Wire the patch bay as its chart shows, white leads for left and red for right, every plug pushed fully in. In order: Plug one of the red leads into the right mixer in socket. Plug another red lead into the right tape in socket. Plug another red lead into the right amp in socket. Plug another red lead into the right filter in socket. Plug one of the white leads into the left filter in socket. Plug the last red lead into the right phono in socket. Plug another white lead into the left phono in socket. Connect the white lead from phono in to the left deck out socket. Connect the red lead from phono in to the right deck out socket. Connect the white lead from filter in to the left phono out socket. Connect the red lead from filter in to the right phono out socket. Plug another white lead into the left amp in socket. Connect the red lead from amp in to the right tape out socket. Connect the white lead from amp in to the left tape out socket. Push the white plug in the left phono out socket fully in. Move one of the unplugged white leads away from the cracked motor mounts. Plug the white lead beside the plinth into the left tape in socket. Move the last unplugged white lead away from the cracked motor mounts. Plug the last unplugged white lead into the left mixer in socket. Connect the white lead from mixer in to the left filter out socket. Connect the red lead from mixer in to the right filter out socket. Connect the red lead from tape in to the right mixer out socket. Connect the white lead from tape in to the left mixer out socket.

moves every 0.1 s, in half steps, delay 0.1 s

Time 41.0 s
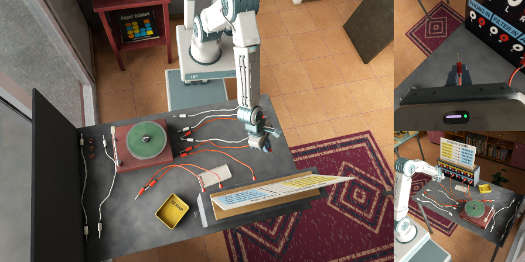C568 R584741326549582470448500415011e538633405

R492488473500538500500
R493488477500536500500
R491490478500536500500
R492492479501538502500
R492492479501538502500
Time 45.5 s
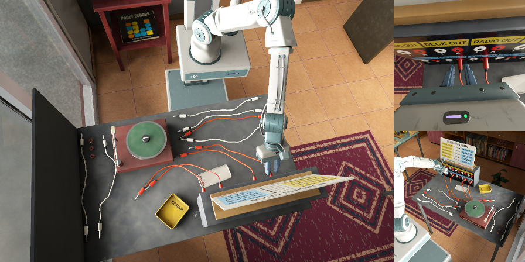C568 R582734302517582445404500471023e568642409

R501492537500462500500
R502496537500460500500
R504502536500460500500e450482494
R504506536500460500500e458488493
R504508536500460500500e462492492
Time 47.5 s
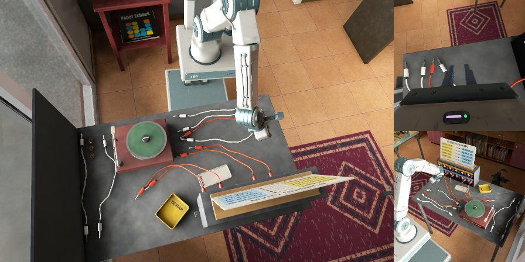C568 R585738346556582510519500402023e538632406

R502506541502460499500
R501506539502460499500
R501508537500462500500
R499510534500464500500
R499516523500470500500
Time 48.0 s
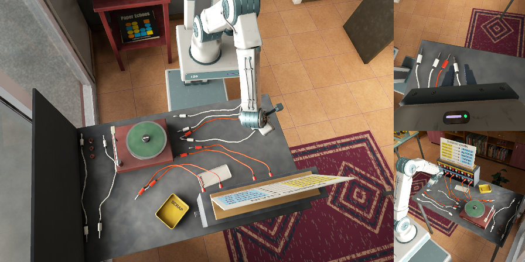C568 R585740357549582530552500415023e539634404

R500518513500478500500
R500512506
hold
R500500500500500500500
hold
hold
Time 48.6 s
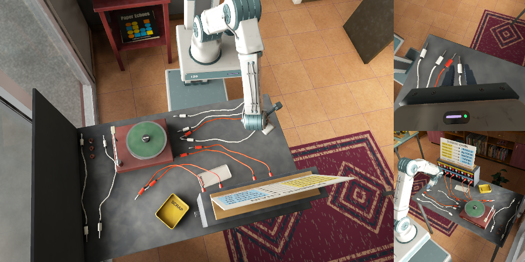C568 R585743359545582536563500422023e540636401

hold
R502516501
R506532505500502500500
R506544505e514518483
R503544503
R503536503
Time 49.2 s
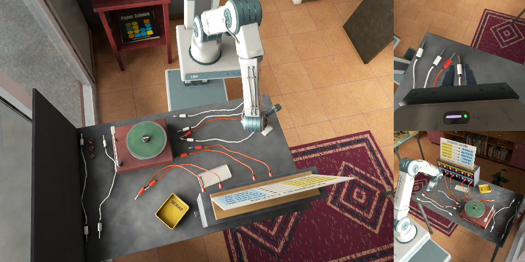C568 R586749360545582536562500422023e541638399

R501524502
R500512500
R500508500
hold
hold
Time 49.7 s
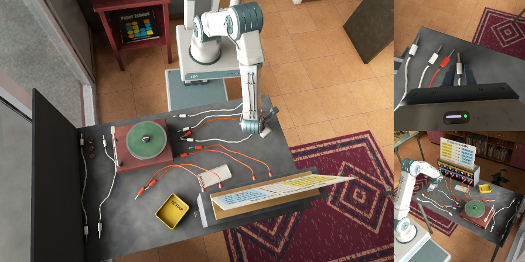C568 R586754360545582536562500422023e542641396

R500506500500500500477
hold
hold
hold
hold
hold
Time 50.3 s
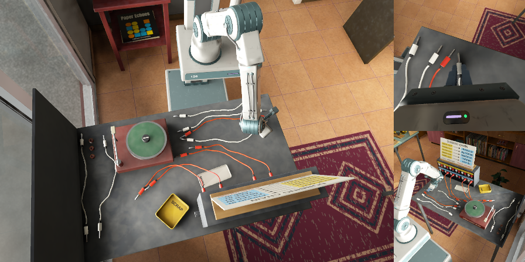C568 R586754361545582536562500422010e542641396

R501488498501506502500
R503472495501514502500
R504466491500524500500
R501472483500532500500
R501478475500536500500
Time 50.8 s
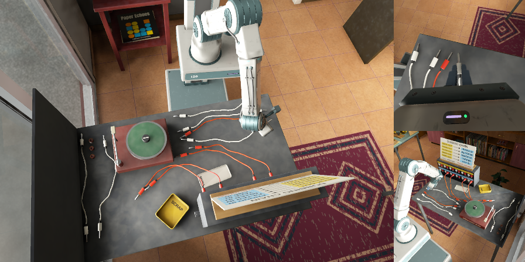C568 R587749359549582530552500414010e541638399

R500482473500536500500
R500486471500538500500
R501488468500538500500
R501490468500538500500
R501490468498536501500
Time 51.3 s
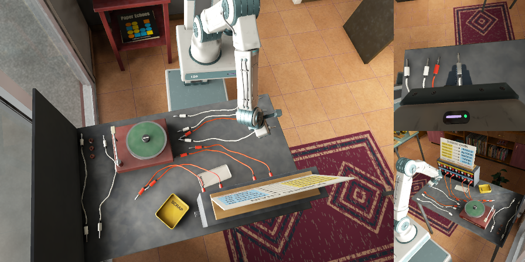C568 R587745351556582512520501402010e539634404

R503490466498536501500
R503490466500538500500
R502492464500538500500e510494512
R500490465500536500500
R502490464500536500500
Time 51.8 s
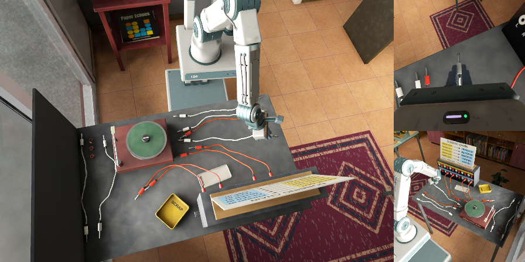C568 R588743342557582492485500401010e539632407

R502490464500536500500
R502492464500536500500
R500492465500538500500
R500492465500538500500
R501492468498536501500
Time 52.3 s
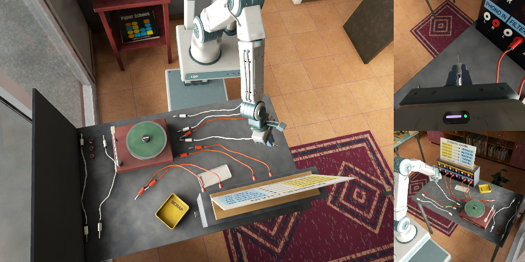C568 R588740332551582473453501412010e541631409

R499492469498536501500
R499492469500538500500
R500492471500538500500
R498494473500536500500
R497494474500536500500
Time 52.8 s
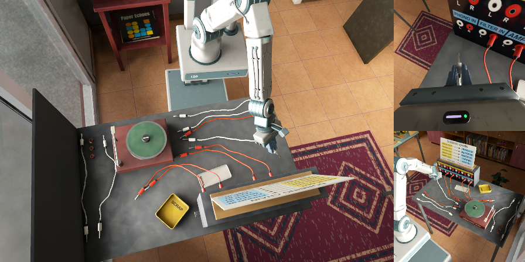C568 R588738324537582456424500435010e548631412

R498496471500538500500
R500496473501538502500
R500498471501538502500
R499500469500536500500
R501502466500534500500
